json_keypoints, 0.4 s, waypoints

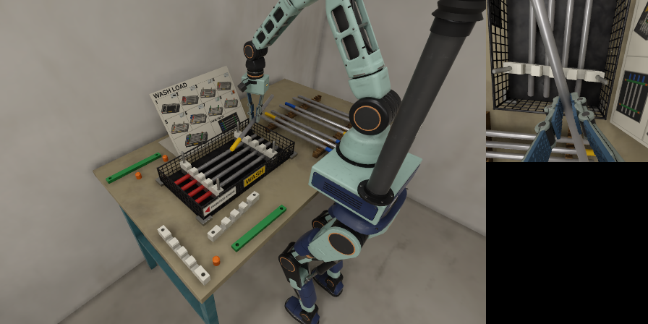R 494 -8 156, 0 -2 -100, 93 37 0, 16. Base. Camera -180 715 752, 55 -52 -65, -70 -71 -1
{"arm": {"points": [494.0, -5.9, 276.0, 477.2, -14.4, 156.1, 511.0, -1.1, 156.0]}, "base": [0.0, 0.0, 0.000]}

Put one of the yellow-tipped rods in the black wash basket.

{"arm": {"points": [518.6, 141.2, 269.2, 509.0, 139.5, 149.1, 529.1, 142.6, 149.2]}, "base": [0.0, 0.1, 0.000]}
